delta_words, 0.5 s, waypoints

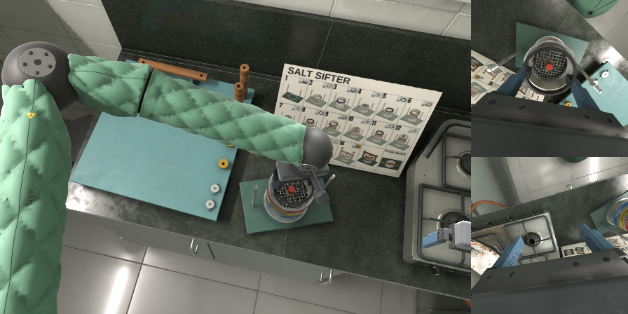R 465 783 109, 0 100 0, -97 0 24, 110. L 152 882 291, 0 100 0, -99 0 -15, 89. Camera 1088, 0 93 38, 100 0 0

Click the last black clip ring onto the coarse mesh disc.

R down 1 tipaway 0 L down 46 ccw 1 close 10
